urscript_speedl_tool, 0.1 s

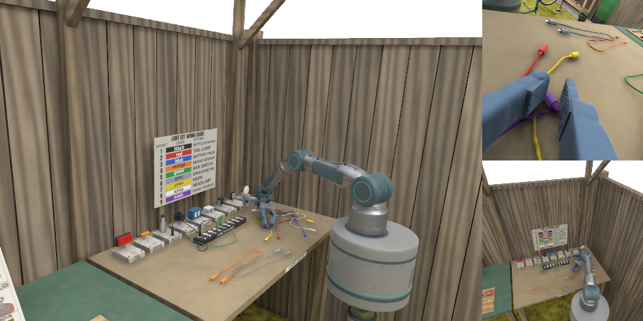R 164 751 1750, 5 38 -92, -99 -13 -10, 18. Base. Camera 1619, 1 23 97, 100 -5 0

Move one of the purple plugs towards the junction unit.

speedl(in_tool([0.068, 0.027, -0.060, 0.00, 0.00, 0.00]), a=5)
rq_move(160)
set_base([0.000, 0.000, 0.00])
